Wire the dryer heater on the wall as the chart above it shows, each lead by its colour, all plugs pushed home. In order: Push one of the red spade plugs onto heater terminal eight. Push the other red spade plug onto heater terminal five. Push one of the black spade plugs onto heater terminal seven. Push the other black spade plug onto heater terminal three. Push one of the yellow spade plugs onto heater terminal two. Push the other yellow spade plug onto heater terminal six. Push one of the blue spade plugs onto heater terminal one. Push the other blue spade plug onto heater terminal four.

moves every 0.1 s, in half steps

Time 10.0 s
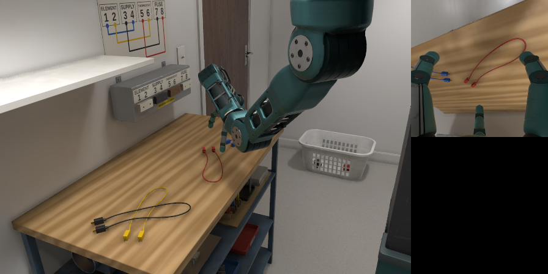C523 R516616531494597522403500474148t500416653i573542653m427542653e528586458

Rt500501500i499499500m501499500
Rt500504500i494496501m506496501
Rt500523506i480488505m520488505
Rt500530507i480488505m520488505
Rt500530505i480488503m520488503
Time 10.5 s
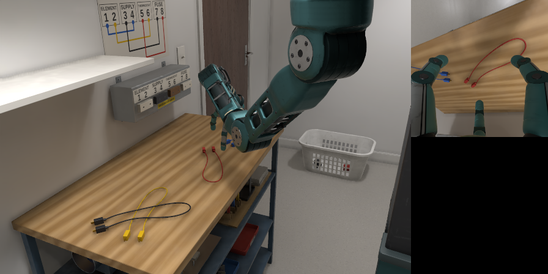C523 R516616531494597522403500474115t500436658i557533657m443533657e528586458

Rt500534499i480488501m520488501
Rt500537493i480488499m520488499
Rt500536489i480488498m520488498
Rt500534483i483490496m517490496
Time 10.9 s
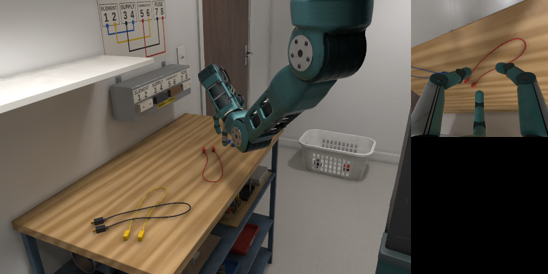C523 R516616531494597522403500474048t500480653i534519657m466519657e528586458

Rt500531480i487492496m513492496
Rt500527477
Rt500521479
Rt500517481
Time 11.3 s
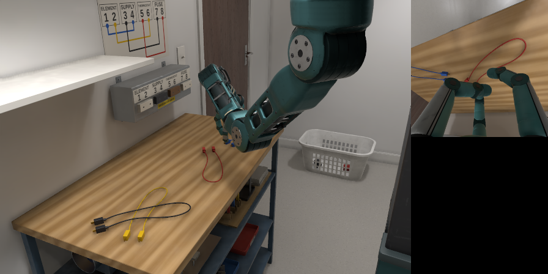C523 R516616531494597522403500474025t500513630i521512653m479512653e528586458

Rt500513480
R499504498503502503500t500508487
R499510496507508508500t500503492
R495518489513516517500t500500495
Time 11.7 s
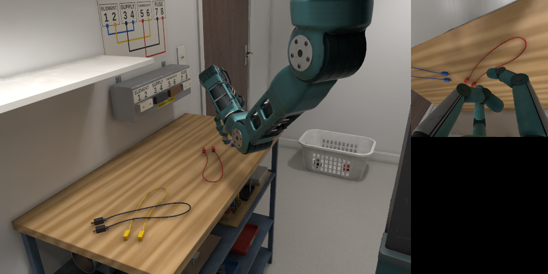C523 R516617531492597525403498477035t500529608i521512653m479512653e528587457

R487526479522522525500t500499496
R481528470526526530500t500499497
R475528464524530532500
R472528462520530534500
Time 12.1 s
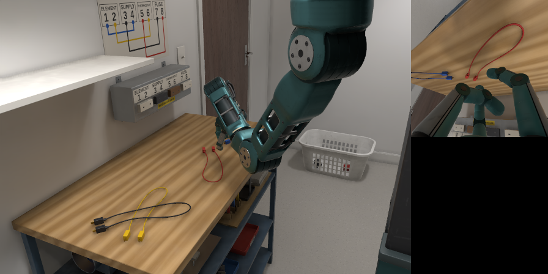C523 R513622526481589541402483491034t500528604i521512653m479512653e532597445

R472528460519532534500
R469528459516534533500t500501501
R468526457516534533500
R467524458514534533500t500501502
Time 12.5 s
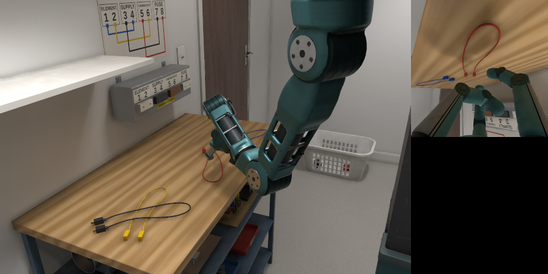C523 R505628517472574561411456513034t500529605i521512653m479512653e536604432

R466524456510536534500
R467522458508536535500
R467520458508538533500t500500501
R465518458505538532500
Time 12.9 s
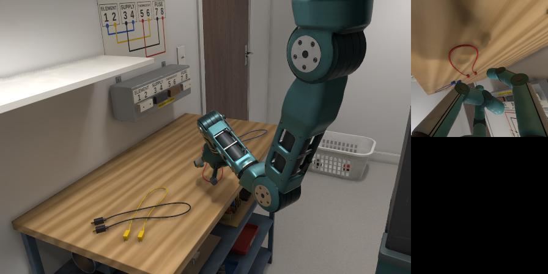C523 R498632508474562574431434531035t500530606i521512653m479512653e538607422

R465516458503538532500
R467514458501540533500
R467512460499542532500
R468508462498542528500
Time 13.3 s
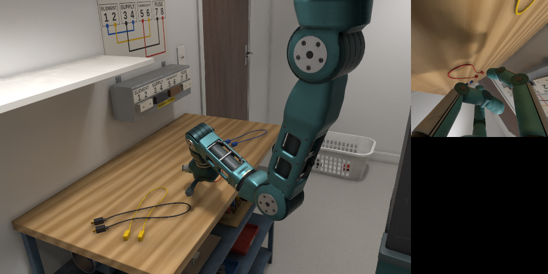C523 R491635500482556581457422544035t500529607i521512653m479512653e539608417

R469504465495540526500
R472498469493540527500
R478490475492538523500
R485488484493530519500
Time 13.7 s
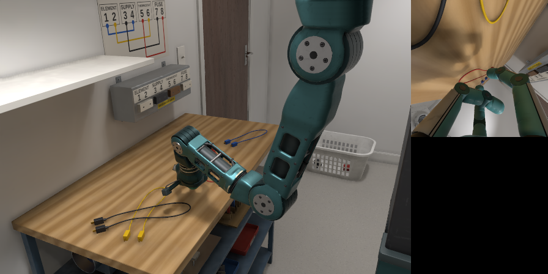C523 R484635492498557582492418557035t500530607i521512653m479512653e534607417

R491488492495520512500
R497490497497512505500
hold
hold
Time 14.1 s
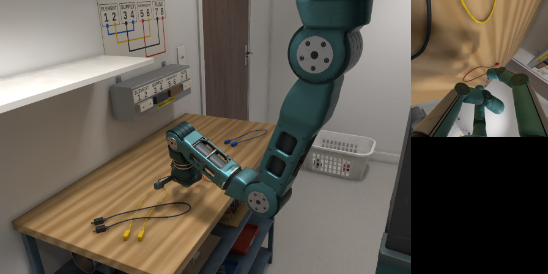C523 R483633491503559581502419559035t500530607i521512653m479512653e532607418

hold
R501494502
R501484502e502484499
R500474500e502472499
R500474500e502472499
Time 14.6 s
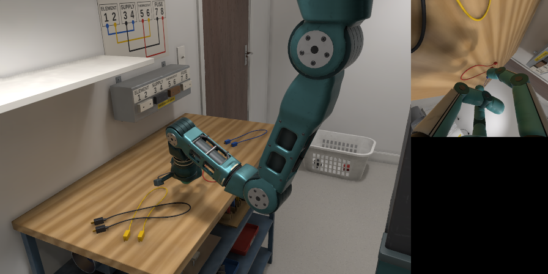C523 R484630491503559581502419559035t500530607i521512653m479512653e532603418

Re502486499
hold
hold
hold
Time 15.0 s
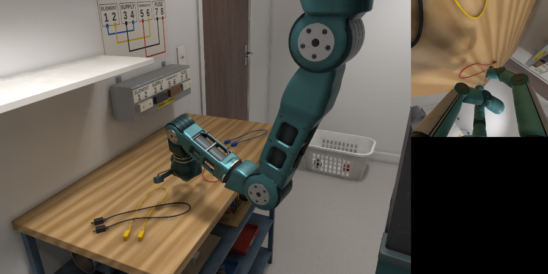C523 R484628491503559581502419559035t500530607i521512653m479512653e532602418

hold
hold
B500500496
B500500490
B500500481
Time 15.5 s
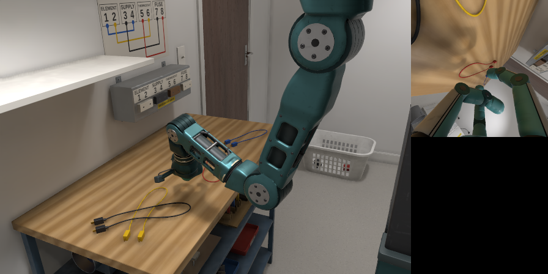C523 R484628492504559581502419559035t500529607i521512653m479512653e533602418

B500500473
B500500465
B500500458
R502500501 B500500451
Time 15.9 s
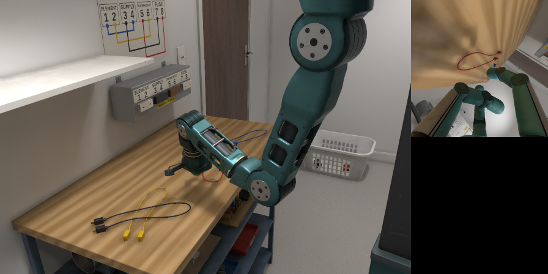C523 R495628500512559580508419558035t500530607i521512653m479512653e535602422

B500500444
B500500439
B500500434
B500500429
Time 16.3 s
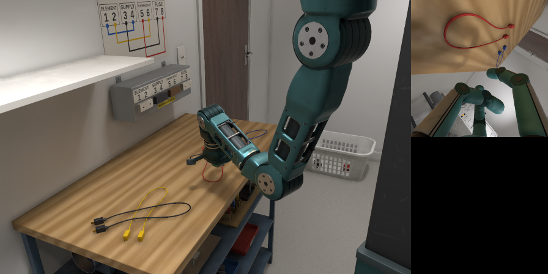C523 R516628512527559576519419556035t500530607i521512653m479512653e541602428

B500500425
B500500422
B500500419
R502498499 B500500417
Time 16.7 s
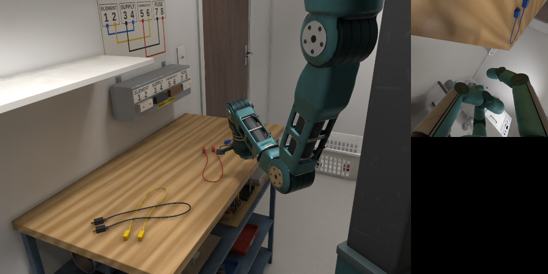C523 R545628521544559568531419550035t500530607i521512653m479512653e550602433

B500500416
B500500417
R500500500 B500500417
B500500418
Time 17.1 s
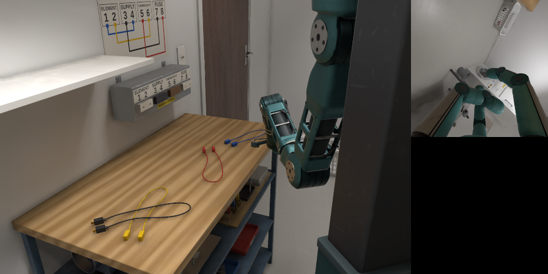C523 R578628523559559555543419540035t500530607i521512653m479512653e561602437

B500500421
B500500424
B500500428
B500500433
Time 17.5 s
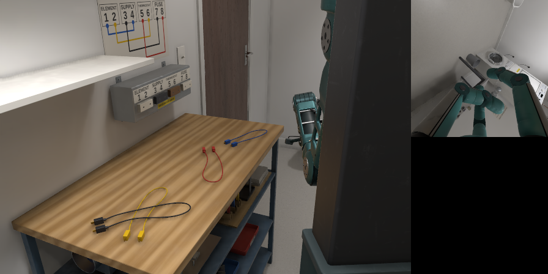C523 R605628518569559542550419531035t500529607i521512653m479512653e571602438

R498500501 B500500438
B500500444
B500500450
B500500457
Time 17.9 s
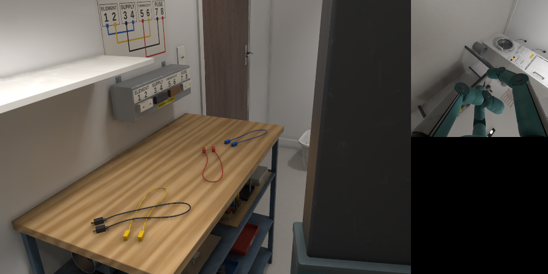C523 R629628509576559527555419520035t500530607i521512653m479512653e579602437

B500500464
R498500501 B500500472
B500500480
B500500488
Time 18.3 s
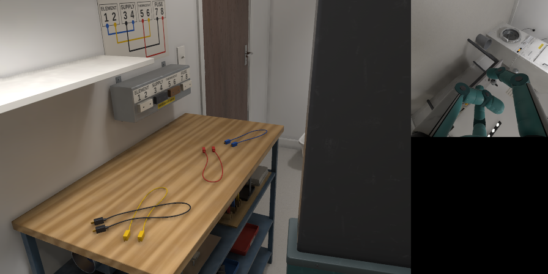C523 R639628503578559520557419515035t500529607i521512653m479512653e583602436

R498500501 B501500495
B506500499
B515500501
B526500501
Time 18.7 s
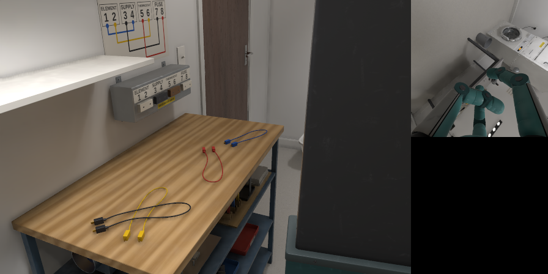C523 R640628505579559520557419514035t500530607i521512653m479512653e584602438

B536500500
B545500500
B552500500
B558500500
